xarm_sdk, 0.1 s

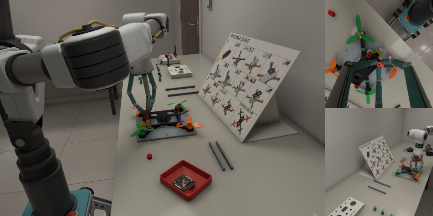R 468 -71 57, 1 0 -100, -23 97 0, 9, tips 0 -10 199, 10 6 199, -10 6 200. Base. Camera 468 -859 428, 7 90 -42, 99 -11 -8
arm.set_servo_cartesian([468.1, -71.0, 57.0, -180.0, 0.5, -166.6])
arm.set_gripper_position(46)
arm.move_thumb(0.0, -10.2, 199.5)
arm.move_index(9.9, 6.0, 199.3)
arm.move_middle(-10.2, 5.5, 199.6)
base.move(0.0, 0.0, 0.0)

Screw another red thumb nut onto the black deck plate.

arm.set_servo_cartesian([467.2, -70.8, 57.7, -180.0, 0.4, -166.8])
arm.set_gripper_position(22)
arm.move_thumb(0.0, -11.1, 199.5)
arm.move_index(9.9, 5.1, 199.3)
arm.move_middle(-9.3, 5.6, 199.6)
base.move(0.0, 0.1, 0.0)
